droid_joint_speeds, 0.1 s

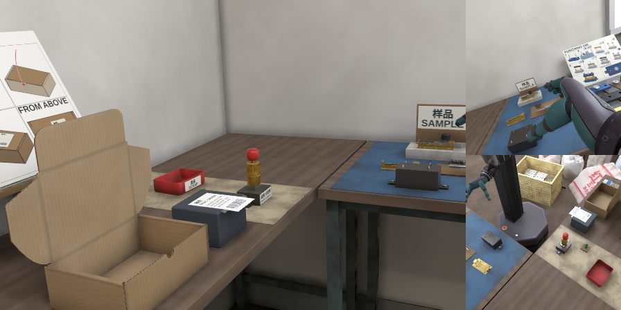R joints 81 69 -6 129 -4 -96 63, 139 -437 211, 62 -62 -48, -56 -78 28, 96, tips 15 -12 123, 21 106 124, 4 106 125, -13 107 122, -28 104 102. Torso joints 807. Base. Camera 163 790 431, 41 -88 -25, -91 -41 -6

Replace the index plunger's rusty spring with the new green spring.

[0.01, -0.02, -0.01, 0.01, -0.02, 0.02, 0.01, 0.00, 0.000, 0.000, 0.000, 0.000, 0.000, 0.000, 0.000, 0.000, 0.000, 0.000, 0.000, 0.000, 0.000, 0.000, 0.000, 0.000, 0.000, 0.000, 0.00]
